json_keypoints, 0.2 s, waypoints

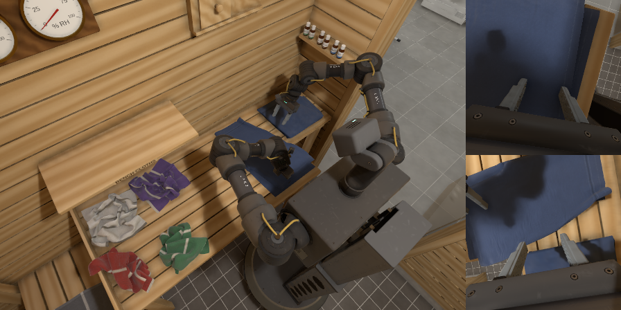R 551 -259 144, -1 37 -93, 100 4 0, 60. L 339 -119 26, 1 -34 -94, -100 -3 0, 59. Base. Camera 3 487 1189, 41 -34 -85, -61 -80 2
{"right": {"points": [551.7, -302.9, 255.5, 510.6, -260.0, 143.8, 590.7, -257.1, 144.2]}, "left": {"points": [337.8, -78.8, 138.5, 299.6, -120.4, 25.5, 378.8, -118.0, 25.6]}, "base": [0.0, 0.0, 0.000]}

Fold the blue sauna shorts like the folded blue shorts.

{"right": {"points": [551.7, -302.8, 255.7, 510.6, -259.9, 144.0, 590.7, -257.0, 144.4]}, "left": {"points": [332.9, -73.5, 133.4, 294.8, -115.3, 20.4, 374.0, -112.9, 20.5]}, "base": [0.0, 0.0, -0.001]}
